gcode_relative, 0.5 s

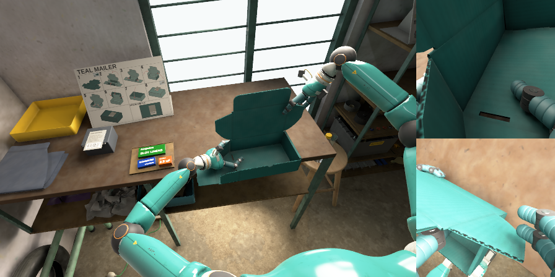R 658 -133 1006, 11 46 -88, 51 -79 -34, 70, tips 0 -44 145, 12 43 147, -12 42 147. L 618 92 842, 40 -87 -28, -91 -34 -25, 53, tips 0 36 145, 12 -35 147, -12 -34 146. Base. Camera 31 228 1562, 69 -3 -72, -11 -99 -7

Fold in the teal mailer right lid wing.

T1 G91 G1 X-17.6 Y6.4 Z1.4 A-0.2 B15.0 C-27.4 S70.0
T2 G91 G1 X0.0 Y0.0 Z0.0 A0.0 B0.0 C0.0 S57.8
